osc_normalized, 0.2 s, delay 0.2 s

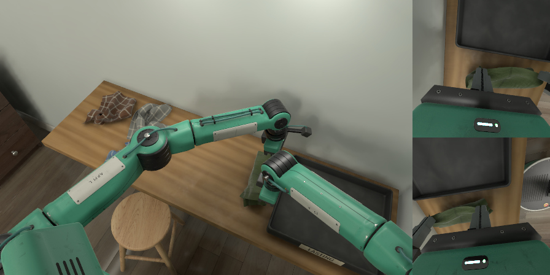R 566 -197 98, 11 0 -99, -99 -2 -11, 2. L 718 -177 98, 1 -23 -97, -100 0 -1, 2. Base. Camera 133 -191 927, 53 26 -80, 44 -90 0

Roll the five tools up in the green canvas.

[-0.001, 0.138, 0.093, -0.011, 0.000, -0.001, 0.98, -0.002, 0.122, 0.097, 0.000, 0.000, 0.000, 1.00, 0.000, 0.000, 0.000]
